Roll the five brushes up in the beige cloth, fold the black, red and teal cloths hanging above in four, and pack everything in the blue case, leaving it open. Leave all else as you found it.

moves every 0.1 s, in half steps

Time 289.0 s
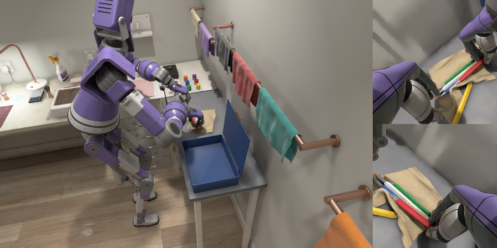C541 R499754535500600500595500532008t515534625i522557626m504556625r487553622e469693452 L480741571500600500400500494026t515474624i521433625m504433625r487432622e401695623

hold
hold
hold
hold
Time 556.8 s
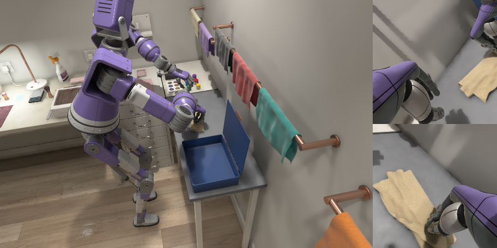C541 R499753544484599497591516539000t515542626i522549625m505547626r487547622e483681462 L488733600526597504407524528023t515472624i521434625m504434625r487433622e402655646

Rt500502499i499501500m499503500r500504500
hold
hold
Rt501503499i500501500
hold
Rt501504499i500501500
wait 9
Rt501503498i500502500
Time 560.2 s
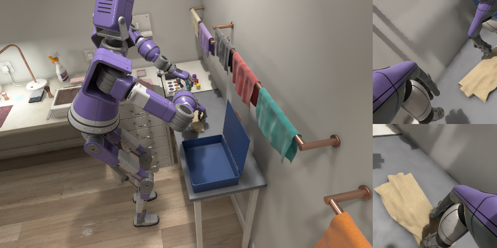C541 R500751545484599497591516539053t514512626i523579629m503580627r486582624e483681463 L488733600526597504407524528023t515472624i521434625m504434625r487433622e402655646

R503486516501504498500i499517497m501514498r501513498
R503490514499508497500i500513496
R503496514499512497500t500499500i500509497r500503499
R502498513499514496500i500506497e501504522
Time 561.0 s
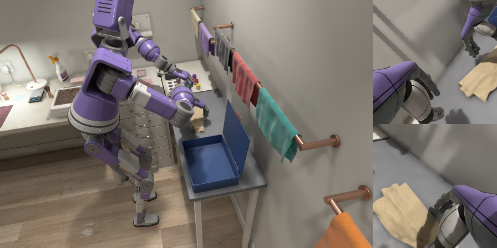C541 R501749551489599499596511525081t515499624i521596625m504594626r488595621e483682471 L488733600526597504407524528023t515472624i521434625m504434625r487433622e402655646

R503500514499516496500
R503500514499516496500
R502500513499516496500
R502500513499516496500
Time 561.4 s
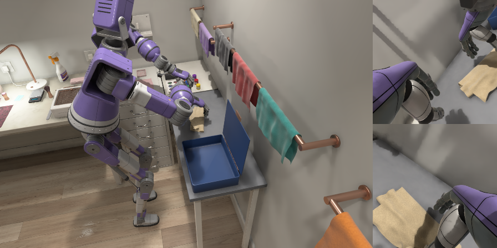C541 R502749554492600500599508513080t515499624i521594625m504594626r488595621e482684476 L488733600526597504407524528023t515472624i521434625m504434625r487433622e402655646

R502502511499514496500
R502500513499514496500
R503500514498516493500
R503500516500516494500
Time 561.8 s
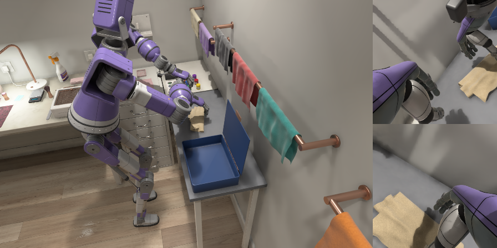C541 R502749557496600500600504502080t515499624i521594625m504594626r488595621e480686481 L488733600526597504407524528023t515472624i521434625m504434625r487433622e402655646

R502502513499516496500
R502502511499514496500
R502502513499514496500e495500526
R503508510499510496500
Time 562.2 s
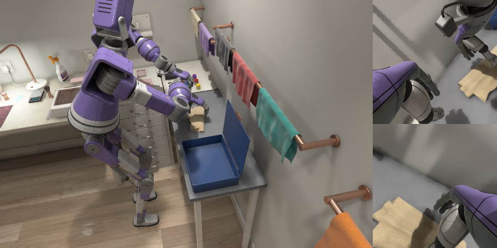C541 R503750559499600500600501492080t515499624i521594625m504594626r488595621e478687487 L488733600526597504407524528023t515472624i521434625m504434625r487433622e402655646

R502514507499508497500
R501524503
R500526500
R500526500
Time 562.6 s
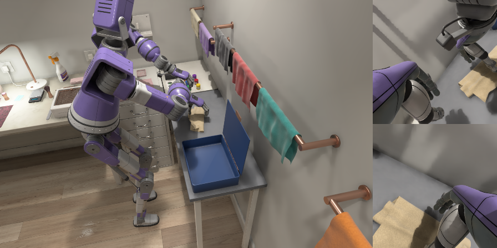C541 R503754560500600499599500488080t515499624i521594625m504594626r488595621e477688490 L488733600526597504407524528023t515472624i521434625m504434625r487433622e402655646

R500522500
R500520500
R500516500
R500514500
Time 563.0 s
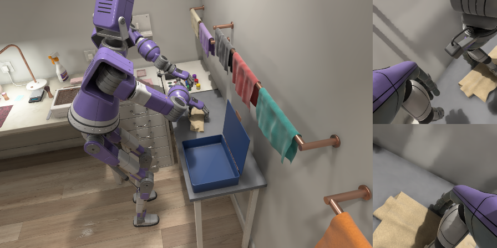C541 R503758560500600499599500488080t515499624i521594625m504594626r488595621e475690490 L488733600526597504407524528023t515472624i521434625m504434625r487433622e402655646

R500512500
R498510499
hold
R500502500
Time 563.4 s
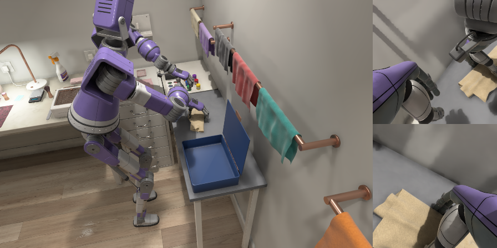C541 R503760560500600499599500488080t515499624i521594625m504594626r488595621e474691490 L488733600526597504407524528023t515472624i521434625m504434625r487433622e402655646

hold
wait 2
Rt500506500i500493500m500495500r500494500
Rt500511500i500487500m500489500r500488500
R500502500t500512500i500486500m500488500r500488500
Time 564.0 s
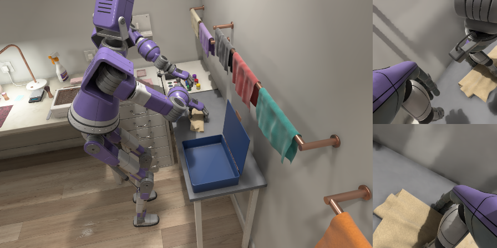C541 R503760560500600500599500488064t515506624i521585625m504586626r488586621e474691490 L488733600526597504407524528023t515472624i521434625m504434625r487433622e402655646

Rt500511500i500494500m500488500r500489500
Rt500499500i500499500m500495500r500495500
Rt500499500i500499500r500496500
Rt500504500i500496500m500499500r500496500
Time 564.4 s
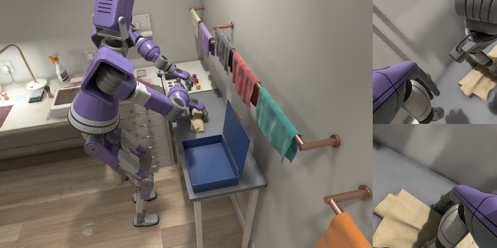C541 R503760560500600499599500488056t515509624i521580625m504580626r488578622e474691491 L488733600526597504407524528023t515472624i521434625m504434625r487433622e402655646

Rt501511499i500493500m500498499r500496500
Rr500497500
Rt500509499i500494499m500497499r500496500
Rt500507500i499494500m500496500r500496500
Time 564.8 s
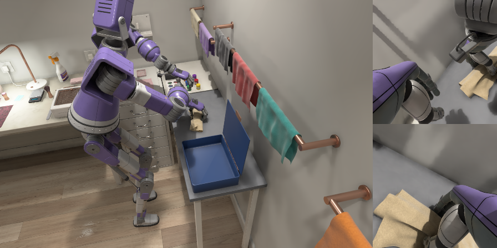C541 R503760560500600499599500488041t515519624i521574625m504577625r488573622e474691491 L488733600526597504407524528023t515472624i521434625m504434625r487433622e402655646

Rt500506500i500495500m500496500r500496500
Rt500504500i500496500m500496500r500496500
Rr500496500
Rt500502500r500496500
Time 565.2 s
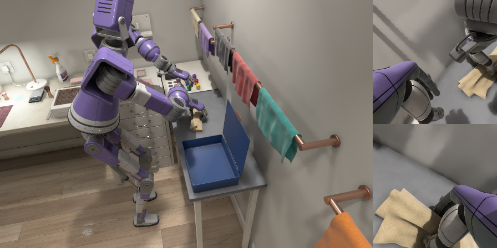C541 R503760560500600500599500488037t515520624i521572625m504572625r488570622e474691491 L488733600526597504407524528023t515472624i521434625m504434625r487433622e402655646

Rm500499501r500496500
Rt500501500
Rm500499500r500498500
Rr500498500
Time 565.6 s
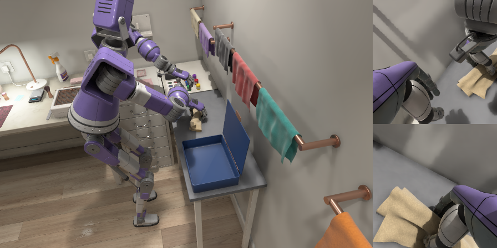C541 R503760560500600500599500488036t515520624i521570625m504571625r488567622e474691491 L488733600526597504407524528023t515472624i521434625m504434625r487433622e402655646

Rm500499500
hold
hold
hold
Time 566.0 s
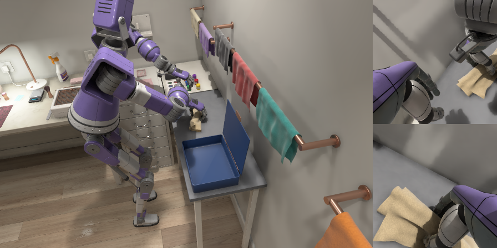C541 R503760560500600500599500488035t515520624i521570625m504571625r488566622e474691491 L488733600526597504407524528023t515472624i521434625m504434625r487433622e402655646

hold
hold
hold
hold
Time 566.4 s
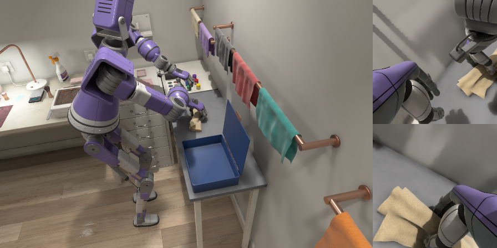C541 R503760560500600500599500488035t515520624i521570625m504571625r488566622e474691491 L488733600526597504407524528023t515472624i521434625m504434625r487433622e402655646

hold
hold
hold
hold
hold
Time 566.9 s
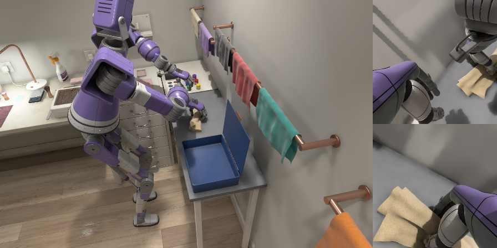C541 R503760560500600500599500488035t515520624i521570625m504571625r488566622e474691491 L488733600526597504407524528023t515472624i521434625m504434625r487433622e402655646

hold
hold
hold
hold
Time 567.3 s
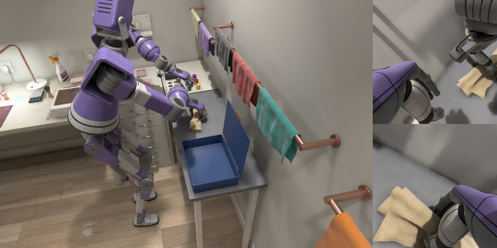C541 R503760560500600500599500488035t515520624i521570625m504571625r488566622e474691491 L488733600526597504407524528023t515472624i521434625m504434625r487433622e402655646

hold
hold
hold
hold
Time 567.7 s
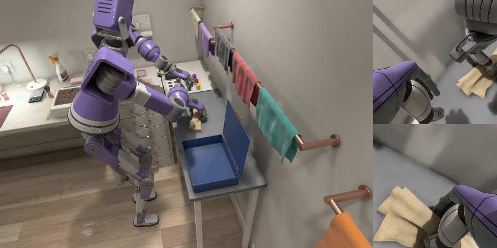C541 R503760560500600500599500488035t515520624i521570625m504571625r488566622e474691491 L488733600526597504407524528023t515472624i521434625m504434625r487433622e402655646

hold
hold
hold
hold
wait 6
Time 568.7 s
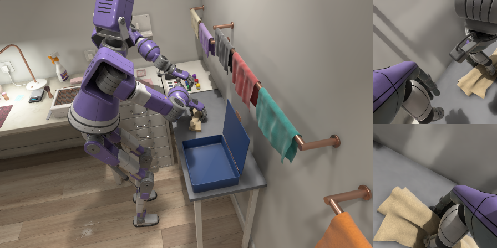C541 R503760560500600500599500488035t515520624i521570625m504571625r488566622e474691491 L488733600526597504407524528023t515472624i521434625m504434625r487433622e402655646

Rt500505500i500497500m500498500
Rt500508499i500495500
Rt500509498i500495499m500497499r500498500
Rt500508498i500495499m500496499r500497500
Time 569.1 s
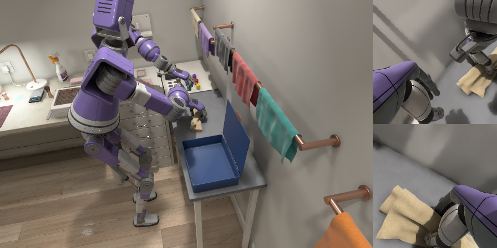C541 R503760560500600500599500488027t515526624i521567625m504568625r487565622e474691491 L488733600526597504407524528023t515472624i521434625m504434625r487433622e402655646

Rt500506499i500495499
hold
Rr500498499
R500502500t500507499r500498499
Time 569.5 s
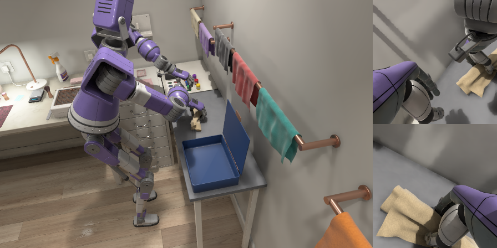C541 R503760560500600500599500488026t515525624i521566625m504566624r487563622e474690491 L488733600526597504407524528023t515472624i521434625m504434625r487433622e402655646

Rm500499500
Rt500505499
Rt500507499i500495499
Rm500499500
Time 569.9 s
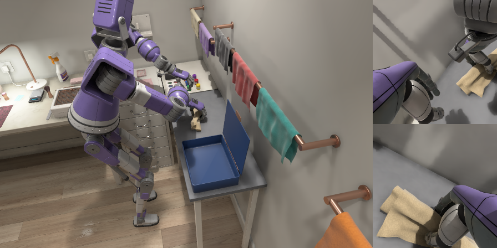C541 R503759560500600500599500488025t515526624i521566625m504566625r487563621e474690491 L488733600526597504407524528023t515472624i521434625m504434625r487433622e402655646

hold
Ri499494499m500498500
hold
Rt501508499
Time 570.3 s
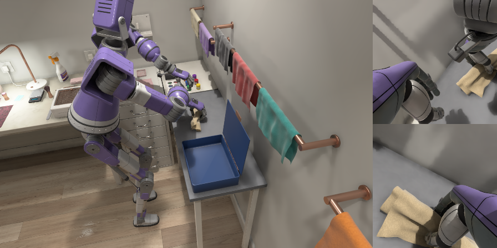C541 R503759560500600500599500488025t515525624i521566625m504565625r487563621e474690491 L488733600526597504407524528023t515472624i521434625m504434625r487433622e402655646

hold
Ri500494499
Rt501509498m500498500
hold
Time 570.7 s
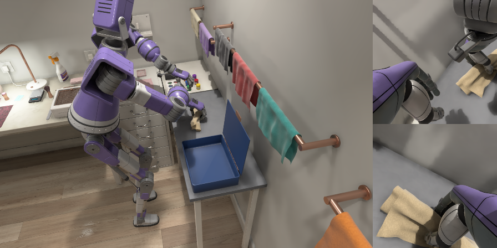C541 R503759560500600500599500488025t515526624i521566626m504565625r487563621e474690491 L488733600526597504407524528023t515472624i521434625m504434625r487433622e402655646

Ri500493498m500497499
hold
Rt500510498
hold
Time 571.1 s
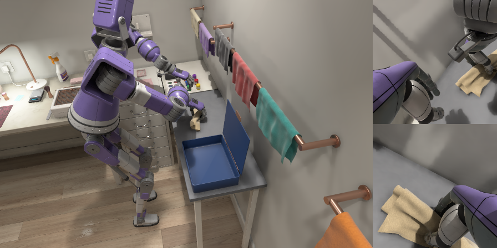C541 R503759560500600500599500488024t515525624i521565625m504564625r487562621e474690491 L488733600526597504407524528023t515472624i521434625m504434625r487433622e402655646

R499500497
R498498499
R501496498
R501496498
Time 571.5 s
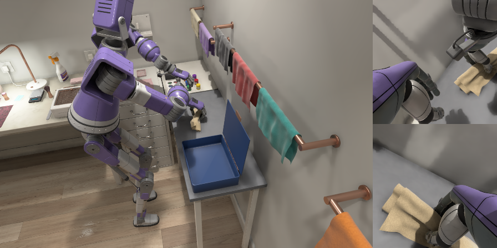C541 R503758561500600500599500488021t515528624i521564625m504564625r487562621e475690490 L488733600526597504407524528023t515472624i521434625m504434625r487433622e402655646

R501494498t501506499i500496499
R498492499t501505499i500495499
R500488500t500504499m500499500e507492498
R500486500t500504499i500497500m500499500e510490497
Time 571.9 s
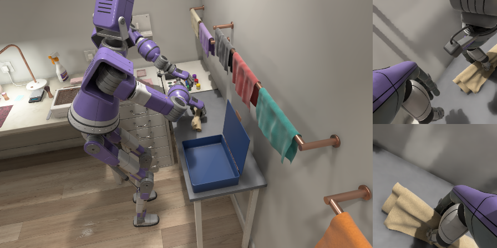C541 R503756560500600500599500488013t515533623i521559624m504562624r487562621e475690490 L488733600526597504407524528023t515472624i521434625m504434625r487433622e402655646

R500484500m500499500
R500482500t500504499i500497500m500498500
R500482500
R500486500t500504499
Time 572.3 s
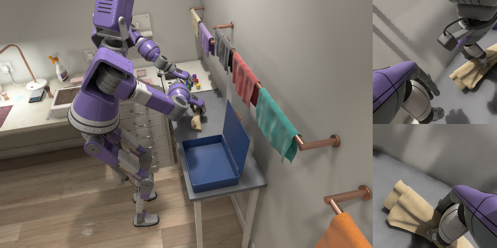C541 R503753560500600500599500488009t515535623i521557625m504560624r487562621e477688489 L488733600526597504407524528023t515472624i521434625m504434625r487433622e402655646

R500492500i500498499m500499500
R500494500
Rt500503500
Rm500499500
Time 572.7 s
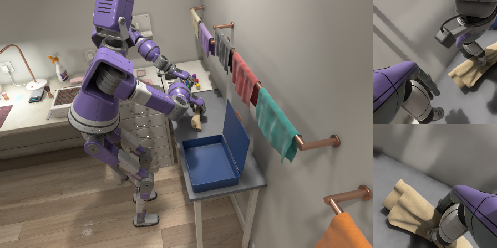C541 R503752560500600500599500488008t515536623i521557624m504560625r487562621e477688489 L488733600526597504407524528023t515472624i521434625m504434625r487433622e402655646

Rm500498500
Rt500503499i499498500
Ri499497500
Rt500504499m500498500
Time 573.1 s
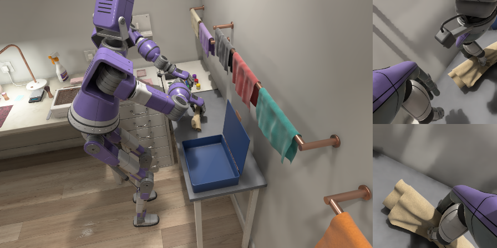C541 R503752560500600500599500488006t515536623i520556624m504559625r487562621e477688489 L488733600526597504407524528023t515472624i521434625m504434625r487433622e402655646

hold
Ri500497499
Rm500498499
hold
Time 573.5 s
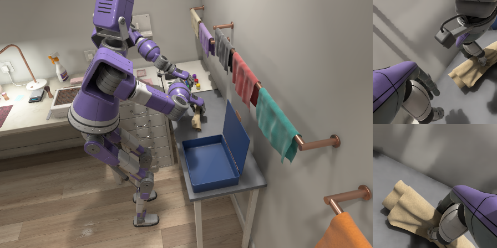C541 R503752560500600500599500488006t515536623i520556624m504558625r487562621e477688489 L488733600526597504407524528023t515472624i521434625m504434625r487433622e402655646

hold
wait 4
R500498500
R500496500498500499500
R500492500497498497500
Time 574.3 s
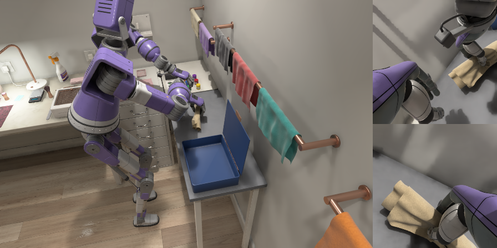C541 R503752560500600499599500488006t515536623i520556624m504558625r487562621e477688489 L488733600526597504407524528023t515472624i521434625m504434625r487433622e402655646

R499488502495498496500
R500484500492498497500
R500480500492498497500
R501476498493498495500
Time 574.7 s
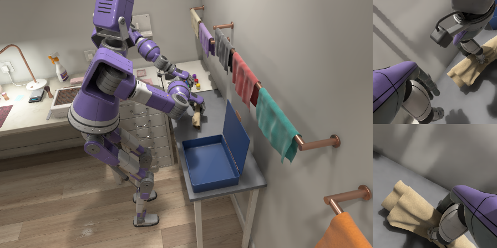C541 R503749560502600495599497490006t515536623i520556624m504558625r487562621e478687491 L488733600526597504407524528023t515472624i521434625m504434625r487433622e402655646

R499472496493498495500
R499470491492498497500
R500468487e515484493
R504466484498498499500e518482485
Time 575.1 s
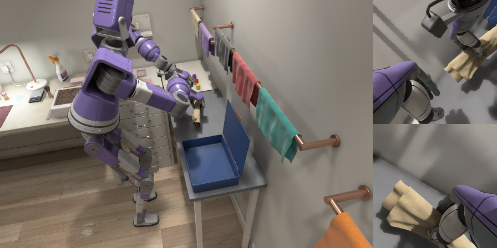C541 R503743559505599491599495491006t515536623i520556624m504558625r487562621e480684490 L488733600526597504407524528023t515472624i521434625m504434625r487433622e402655646

R503466480
R501464479498500499500
R502466475
R504468472
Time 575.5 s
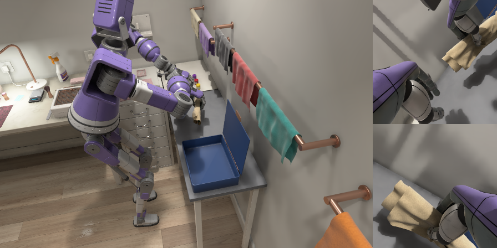C541 R503735554505599490599494492006t515536623i520556624m504558625r487562621e483682486 L488733600526597504407524528023t515472624i521434625m504434625r487433622e402655646

R505472470500498500500
R503482480
hold
hold
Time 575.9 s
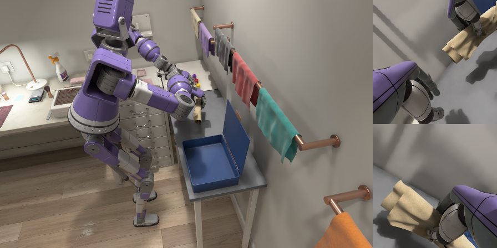C541 R504732550506599490600494493006t515536623i520556624m504558625r487562621e484680481 L488733600526597504407524528023t515472624i521434625m504434625r487433622e402655646

hold
hold
hold
hold
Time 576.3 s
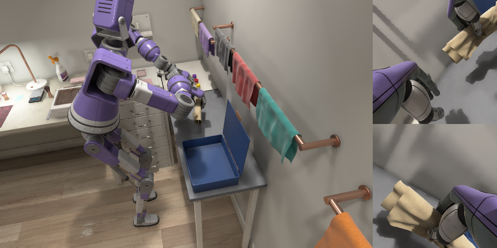C541 R504732550505599490600494493006t515536623i520556624m504558625r487562621e484680481 L488733600526597504407524528023t515472624i521434625m504434625r487433622e402655646

hold
R499500496
R502500490
R503498480499498497500
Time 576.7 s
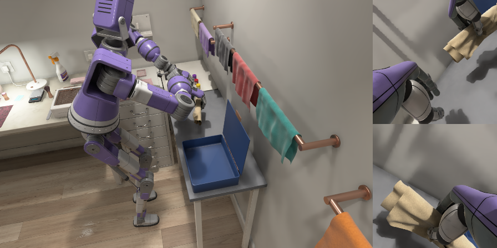C541 R504732549506599490600494493006t515536623i520556624m504558625r487562621e484681481 L488733600526597504407524528023t515472624i521434625m504434625r487433622e402655646

R503498474499496497500
R505498462501494498500e509490458
R507498451501494498500e508488448
R508498443499494496500e505488440
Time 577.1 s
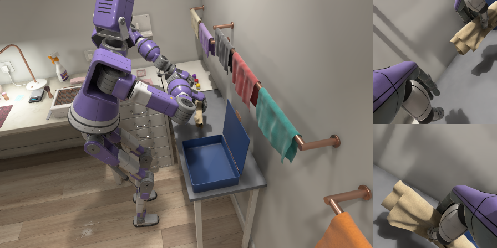C541 R505731540508599490600492497006t515536623i520556624m504558625r487562621e485679472 L488733600526597504407524528023t515472624i521434625m504434625r487433622e402655646

R508498441499494496500e502488437
R510498438499494496500e498486434 L500500500
R510498436499494496500e495486430
R508498437499494497500e493484432
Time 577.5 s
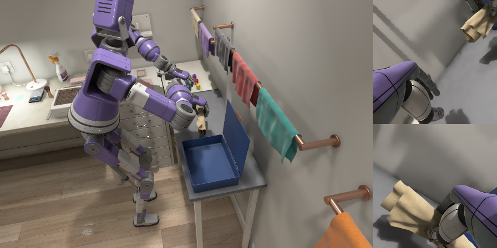C541 R507731528512599491599488501006t515536623i520556624m504558625r487562621e485676459 L488733600526597504407524528023t515472624i521434625m504434625r487433622e402655646

R508500437499494497500e491482431
R509498435499492496500e487480429
R509498435499492496500e483478428
R509498435499494496500e481476429
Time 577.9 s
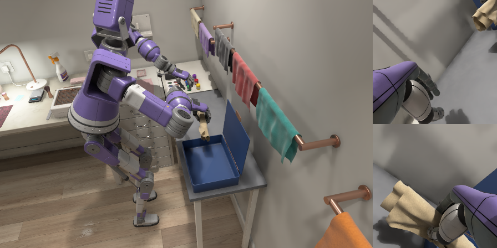C541 R509731515515598491599486507006t515536623i520556624m504558625r487562621e482673445 L488733600526597504407524528023t515472624i521434625m504434625r487433622e402655646

R510498436499494496500
R510498438499492496500
R509498435499492497500
R509498435499494496500
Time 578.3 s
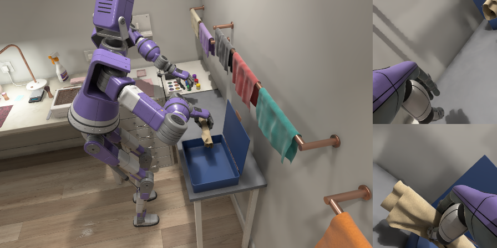C541 R511730501518598491598483512006t515536623i520556624m504558625r487562621e477668431 L488733600526597504407524528023t515472624i521434625m504434625r487433622e402655646

R508498437499494496500e466470441
R509498435499494496500e463466442
R510496438501492496500e461466443
R509498435501492496500e455470448
